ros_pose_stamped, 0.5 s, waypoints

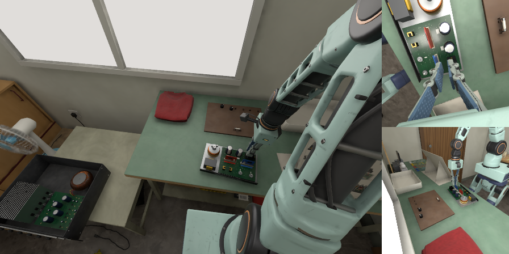R 374 -70 97, 1 5 -100, 99 -14 0, 13. Base. Camera -5 144 696, 62 7 -78, 11 -99 0
pose: {position: {x: 0.3741, y: -0.0701, z: 0.0968}, orientation: {x: -0.756, y: -0.654, z: -0.019, w: 0.015}}
gripper: {position: 0.0134}
base: {forward: 0.0000, left: 0.0000, turn_left: 0.000}

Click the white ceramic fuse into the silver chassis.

pose: {position: {x: 0.5417, y: -0.0500, z: 0.0722}, orientation: {x: -0.705, y: -0.661, z: -0.187, w: 0.179}}
gripper: {position: 0.0160}
base: {forward: 0.0000, left: -0.0002, turn_left: 0.000}
